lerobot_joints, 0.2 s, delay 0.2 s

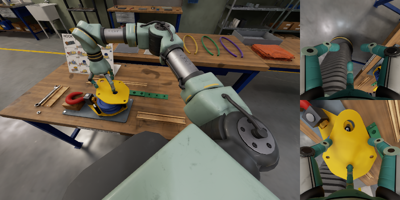R joints 101 22 -97 78 -114 109 -49, 573 -112 987, 0 1 -100, -36 -93 0, 99, tips 0 -56 146, 50 28 147, -51 29 147. L joints 129 69 -114 107 -115 121 0, 415 410 1055, 0 -1 -100, 100 9 0, 57, tips 0 36 138, 32 -18 138, -32 -18 138. Torso joints 331. Base. Head -37 50. Camera 89 -45 1361, 51 -39 -77, -60 -80 0
{"right_j1.pos": 101.5, "right_j2.pos": 22.0, "right_j3.pos": -96.8, "right_j4.pos": 77.7, "right_j5.pos": -113.9, "right_j6.pos": 108.8, "right_j7.pos": -48.8, "right_grip.pos": 69, "right_thumb_x.pos": 0.0, "right_thumb_y.pos": -56.0, "right_thumb_z.pos": 146.2, "right_index_x.pos": 49.9, "right_index_y.pos": 27.6, "right_index_z.pos": 146.7, "right_middle_x.pos": -51.1, "right_middle_y.pos": 29.3, "right_middle_z.pos": 146.8, "left_j1.pos": 129.3, "left_j2.pos": 68.8, "left_j3.pos": -114.3, "left_j4.pos": 106.5, "left_j5.pos": -115.0, "left_j6.pos": 121.3, "left_j7.pos": -0.4, "left_grip.pos": 40, "left_thumb_x.pos": 0.0, "left_thumb_y.pos": 36.3, "left_thumb_z.pos": 137.9, "left_index_x.pos": 31.8, "left_index_y.pos": -18.0, "left_index_z.pos": 138.1, "left_middle_x.pos": -31.8, "left_middle_y.pos": -17.9, "left_middle_z.pos": 137.7, "t1.pos": 330.7, "forward.pos": 0.0, "left.pos": 0.0, "turn_left.pos": 0.0, "pan.pos": -37.0, "tilt.pos": 49.9}

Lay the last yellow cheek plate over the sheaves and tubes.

{"right_j1.pos": 102.1, "right_j2.pos": 16.9, "right_j3.pos": -98.2, "right_j4.pos": 72.8, "right_j5.pos": -111.9, "right_j6.pos": 108.5, "right_j7.pos": -61.7, "right_grip.pos": 59, "right_thumb_x.pos": 0.0, "right_thumb_y.pos": -8.8, "right_thumb_z.pos": 132.6, "right_index_x.pos": -8.8, "right_index_y.pos": -4.5, "right_index_z.pos": 119.0, "right_middle_x.pos": 8.2, "right_middle_y.pos": -4.4, "right_middle_z.pos": 118.6, "left_j1.pos": 129.4, "left_j2.pos": 68.9, "left_j3.pos": -114.3, "left_j4.pos": 106.7, "left_j5.pos": -115.1, "left_j6.pos": 121.4, "left_j7.pos": -0.3, "left_grip.pos": 40, "left_thumb_x.pos": 0.0, "left_thumb_y.pos": 36.3, "left_thumb_z.pos": 138.0, "left_index_x.pos": 31.8, "left_index_y.pos": -18.1, "left_index_z.pos": 138.2, "left_middle_x.pos": -32.4, "left_middle_y.pos": -17.8, "left_middle_z.pos": 137.9, "t1.pos": 330.9, "forward.pos": -0.1, "left.pos": 0.0, "turn_left.pos": 0.0, "pan.pos": -37.0, "tilt.pos": 49.9}
